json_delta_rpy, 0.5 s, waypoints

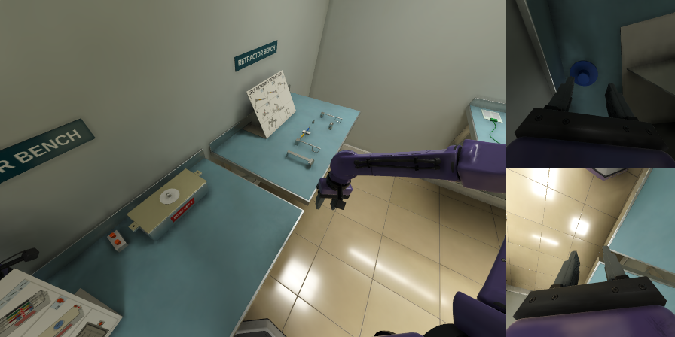R 488 -306 952, 0 0 -100, 13 99 0, 44. L 297 642 892, -6 8 -99, -79 -61 0, 59. Base. Camera 131 -7 1538, 69 -6 -72, -9 -100 0

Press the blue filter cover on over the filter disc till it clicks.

{"right": {"rotation": {"roll": -0.1, "pitch": 0.1, "yaw": 0.0}}, "left": {"position": {"x": 6.9, "y": 17.2, "z": -38.4}, "rotation": {"roll": -0.5, "pitch": 0.0, "yaw": 0.0}, "grip": 0.47}}
